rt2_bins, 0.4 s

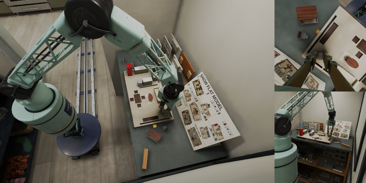R 827 -265 57, -1 1 -100, -43 90 1, 29. Base. Camera 540 -605 949, 14 52 -84, 96 -28 -1

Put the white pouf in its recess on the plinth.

0 128 128 128 128 128 128 198 128 128 128
